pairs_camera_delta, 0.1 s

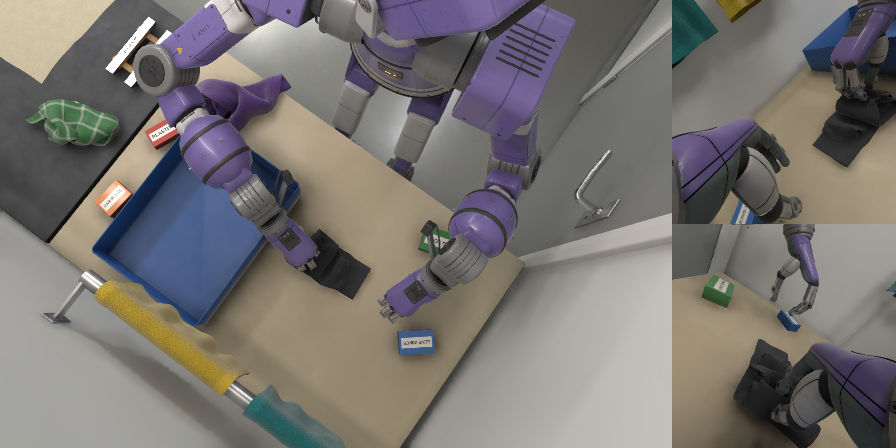R -66 60 1275, 8 24 97, 66 71 -23, 5, tips 16 36 125, 24 55 126, 4 56 125, -13 51 122. L 132 145 1210, 0 15 99, 78 -62 9, 40, tips 15 -19 124, 21 -75 125, 4 -75 125, -12 -75 122. Base. Camera 1302, 0 -15 -99

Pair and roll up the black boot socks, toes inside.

R: position x=-2 y=-2 z=-9 rotation rx=+6.5 ry=-6.2 rz=-0.6 grip=-5 thumb thumb_x=+3 thumb_y=+33 thumb_z=-15 index index_x=-5 index_y=-19 index_z=-8 middle middle_x=+1 middle_y=-10 middle_z=-5 ring ring_x=+0 ring_y=-2 ring_z=-1 | L: position x=+7 y=+2 z=+0 rotation rx=+0.0 ry=+0.1 rz=+0.0 grip=-1 thumb thumb_x=+0 thumb_y=+0 thumb_z=+0 index index_x=+0 index_y=-1 index_z=+0 middle middle_x=+0 middle_y=+0 middle_z=+0 | base forward=+0 left=+0 turn_left=+0.0
